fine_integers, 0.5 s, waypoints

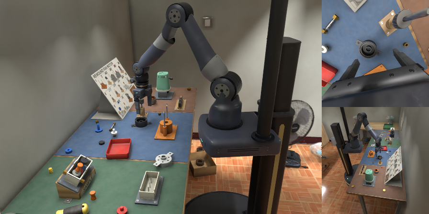R 438 -230 93, 0 -1 -100, -51 -86 1, 102. Base. Camera 344 1082 668, 0 -92 -40, -100 2 -5
43755,-22978,9332,30181,-8312,-16,10200,0,0,0

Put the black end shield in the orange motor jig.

45792,-22044,6374,30146,-8728,12,10200,3,6,0
